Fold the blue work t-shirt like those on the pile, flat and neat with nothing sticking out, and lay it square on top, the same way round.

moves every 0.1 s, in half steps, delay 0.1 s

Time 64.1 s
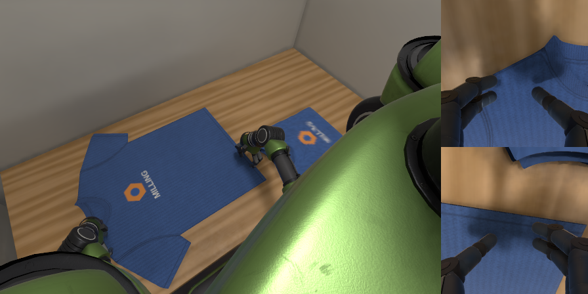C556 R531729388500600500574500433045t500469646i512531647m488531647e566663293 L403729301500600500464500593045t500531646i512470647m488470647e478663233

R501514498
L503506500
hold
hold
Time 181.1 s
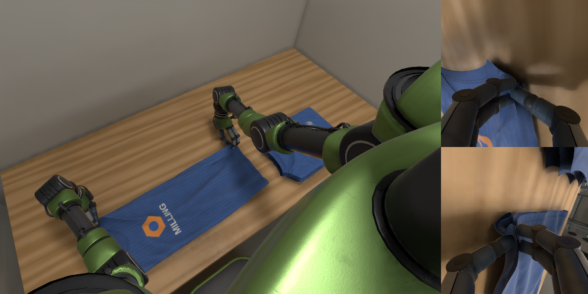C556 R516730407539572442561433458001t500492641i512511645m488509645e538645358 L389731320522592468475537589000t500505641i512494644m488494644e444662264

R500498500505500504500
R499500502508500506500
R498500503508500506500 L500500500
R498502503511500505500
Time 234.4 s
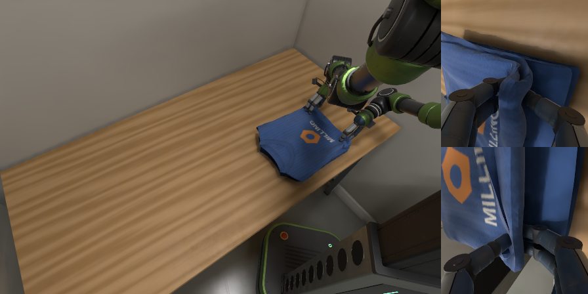C556 R636717408452582469570557544005t500489642i512511644m488511644e680628365 L608717450453582467569557545003t500511642i512490645m488491645e595627385

R505500504504500495500 L506502502
R505502504 L506502502502500497500
R504502505504500495500 L507502500
R505502506 L507502500502500497500
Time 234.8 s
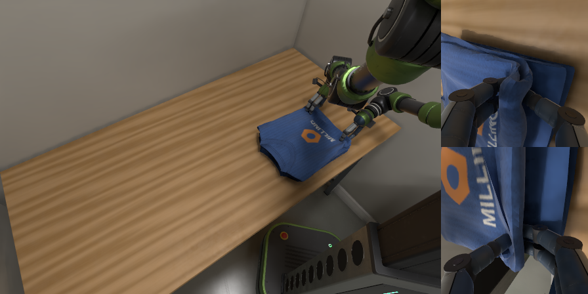C556 R636717409454584470571554545005t500489642i512511644m488511644e680628365 L609717450454583468569556546003t500511642i512490645m488491645e595626385

R505502506504500495500 L507502500
R506502505 L506502502502500497500
R505502504504500498500 L506502502
R503500502504500498500 L507502500
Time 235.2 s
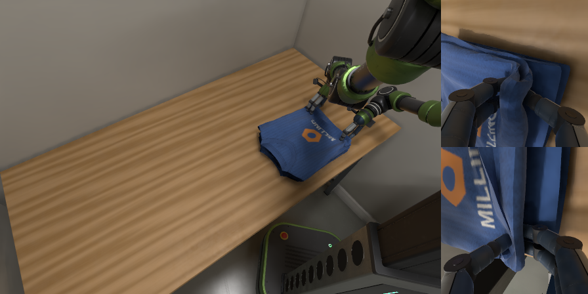C556 R637718410456585472572552545005t500489642i512512644m488511644e680627366 L611718451455584469570554546004t500511642i512490645m488491645e596626385

R503500502502500497500 L506502499501500498500
hold
R502500501501500498500
R501500498
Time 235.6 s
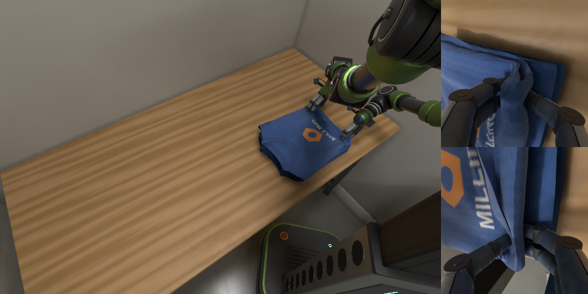C556 R638718411457586473573551546005t500489642i512512645m488511644e680627366 L611718451456585470571553546004t500511642i512490645m488490645e596626386

hold
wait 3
L501500498501500498500
R501498498501500498500t500517492i500487495m500487495 Lt500483491i500515493m500514493
R500496500502500497500t500502499i500498499m500499499 L501500498502500497500t500496499i500502499m500502499
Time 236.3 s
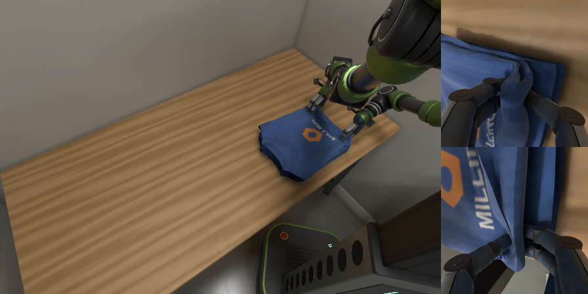C556 R638719411457586473573550546005t500489642i512512645m488512644e680627366 L611718451456585470571553547004t500511642i512490645m488490645e596626386

Rt500491503i500507502m500507502 L501500498502500497500t500507502i500493501m500492501
R501496498502500497500t500486503i500512502m500511502 L501498498504500495500t500512503i500489501m500489501
R501496498502500497500t500488503 Li500491501m500491501
R502498497504500495500t500487502i500512501m500511501 L500498497504500495500t500515502i500490501m500490501
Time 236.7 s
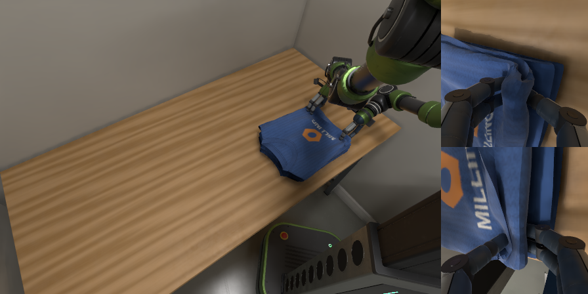C556 R638718412459587474574549547018t500482644i512517646m488517646e680628364 L612719451457586471572551547014t500515644i512484646m488484646e595627385

R501498498504500495500t500494501 L501498498t500513502i500495500m500495500
R503496500504500495500t500496500i500512500m500511500 L501498498504500495500t500516501i500495500m500495500
R503496500502500494500i500511500m500510500 L503498500504500495500t500515501i500497500m500497500
R504496501503500492500t500497499i500511500m500510500 L503498500505500494500t500516501i500496500m500496500
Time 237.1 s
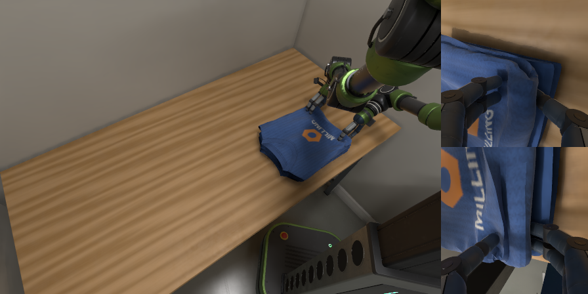C556 R638718412461589476575546548038t500471646i512526646m488527646e680630361 L612718452460587473573549548032t500524645i512475646m488476646e594628383

R504498501505500494500t500496499i500510500m500509500 L504500501505500494500t500516501i500495500m500495500
R506498502505500494500i500509500m500507500 L506500502505500494500t500515501
R508498503505502494500t500497500i500508500m500507500 L507500500505500494500t500514501i500497500m500497500
R509498504506502492500i500501500m500502500 L510500503506500492500i500498500m500498500
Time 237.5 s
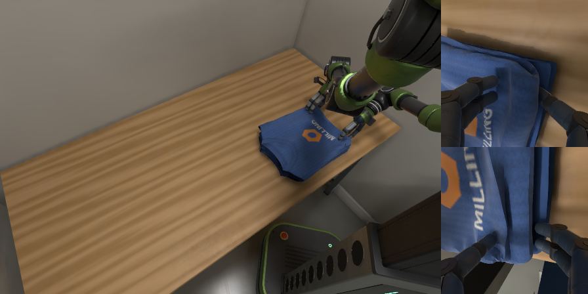C556 R639717412465591478577542549051t500468645i512536646m488536646e680631359 L613717452463590475575544549045t500533644i512470646m488470647e593629381

R512496507507502490500t500501500i500499500 L512500504506500492500t500509501i500498500m500498500
R514496508507500490500t500507499i500494500m500494500 L514496508507500490500t500494500
R515496506507500488500t500501500i500499500m500499500 L514494508508500489500t500497500i500500499m500500499
R517496507507502488500t500496500i500497500m500498500 L516496509507500488500t500487498i500508498m500508498
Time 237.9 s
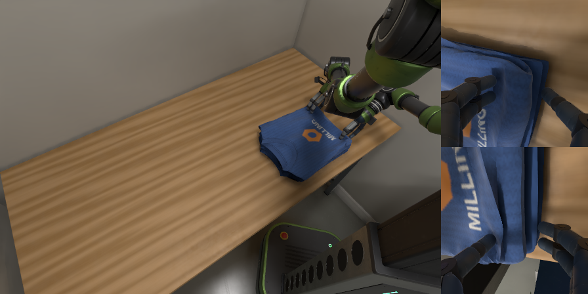C556 R641717414469593481579536549052t500468645i512538646m488537646e680633356 L615717454467592478577539551057t500543646i512468646m488468647e592631379

R519494509508502489500t500493500i500500501m500500501 L517496510508500489500t500496500i500497500m500497500
R517494510508502489500t500495500 L517496510508500489500
R517494510508502489500t500496500i500501500m500501500 L517494510508500489500t500502501i500493501m500493501
R517492510508502489500 L517490510508500489500
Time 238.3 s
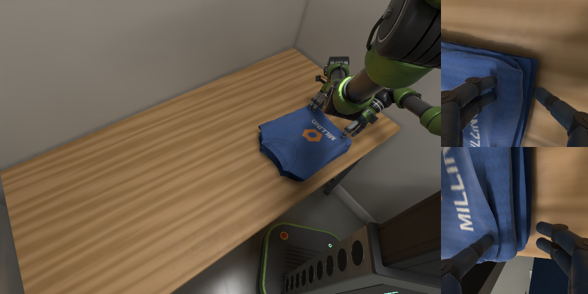C556 R644717416475596486582529550055t500464645i512536647m488536647e681634353 L618717456473595482579532552050t500535645i512468646m488468646e592631378

R519488509508502489500t500497501i500502500m500502500 L517486510508500489500t500502500i500497500m500497500
R519484509509504487500t500498500m500502500 L517484510509500487500
R519482509509504487500t500498500i500503500m500503500 L517482510509500487500t500503500i500497500m500497500
R514478508508504489500i500502500 L514478508507500488500t500502500
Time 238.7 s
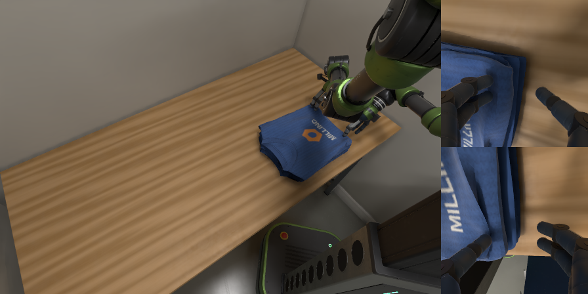C556 R647715418482598490584521550060t500461646i512538647m488537647e681635351 L621715458480597487581524554056t500537646i512464646m488464646e591632377

R511476505510504490500t500498500i500503500m500503500 L509476504507500488500t500503500i500497500m500497500
R503474502509504491500t500498500i500502500 L504474501507500488500
R498472496507504490500t500497500i500503500m500503500 L498472496508500489500t500503500i500497500m500497500
R490468493506504492500 L491466491507500490500m500497500
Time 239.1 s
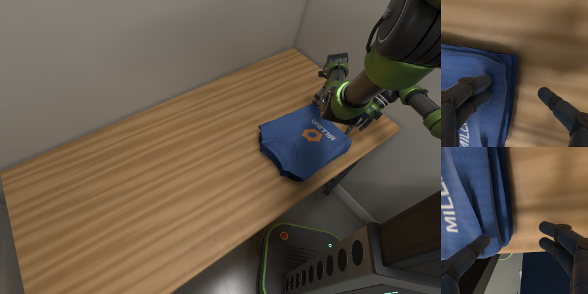C556 R650712419488599496586513549064t500459645i512540647m488540647e681637347 L623712459487599491582516555061t500540646i512461646m488461646e590633374

R485464487506504492500t500497500i500503500m500504500 L483462485507500490500t500504500i500496500m500496500
R479460482507504493500t500497500m500503500 L476458482506498492500
R474456478507504493500t500496500i500504500m500504500 L470456480506498492500t500504500i500496500m500496500
R469452475505504494500 L465452477506498492500t500503500i500496500
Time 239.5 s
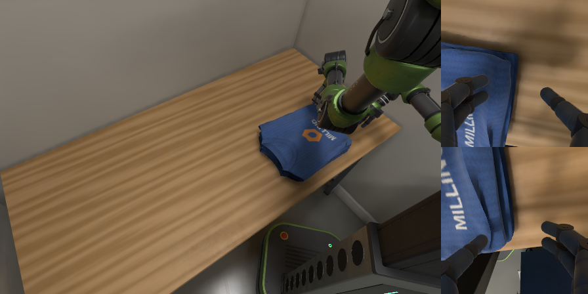C556 R648706418492600500588507547071t500456645i512543647m488543647e680638342 L621706458493600495583509555069t500544646i512458646m488458646e586636368

R464448474504504495500t500496500i500504500m500504500 L460450473506498492500t500503500i500496500m500496500
R458444469504502495500 L455446470506498492500t500504500i500496500m500496500
R456446468505502496500 L454446469505498494500t500503500
R467460474 L466460475504500495500
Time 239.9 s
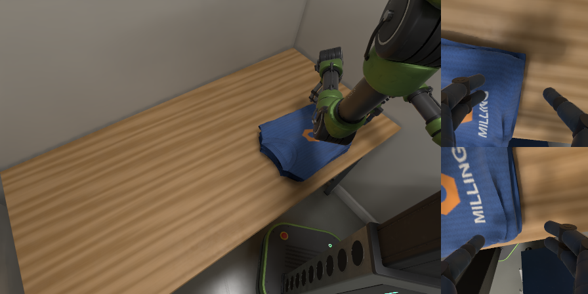C556 R642698414496600503589502545079t500452645i512547647m488547647e680640336 L615698454498600499583503556076t500547646i512454646m488454646e582639360

R482478487501502498500 L481478486
L495492494
hold
hold
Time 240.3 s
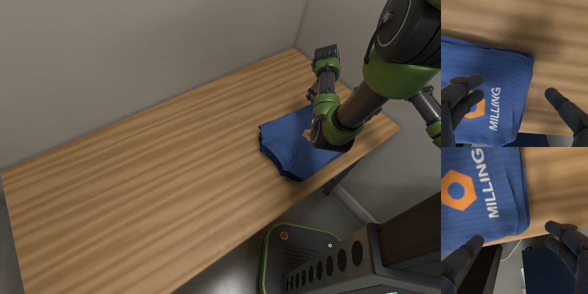C556 R638693411497600505590500545080t500451645i512547647m488548647e679640334 L610693451500600501583500556080t500549646i512452646m488452646e580641356

hold
R501498496
hold
L499498494
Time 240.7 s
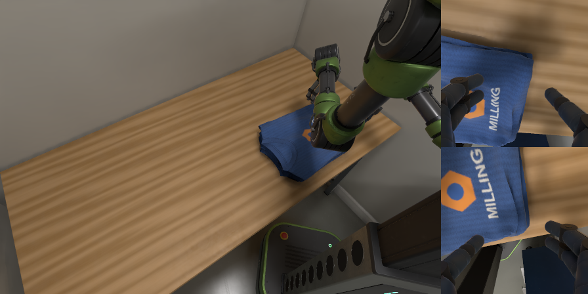C556 R638693412497600504590501544080t500451645i512547647m488548647e679640334 L610693451500600500583500556080t500549646i512452646m488452646e581641356

hold
hold
hold
R493494493502500501500t500498500i500502500m500502500 L493492493t500502500i500498500m500498500
R486486485503500502500t500496500i500504500m500504500 L486486485503498502500t500504500i500496500m500496500
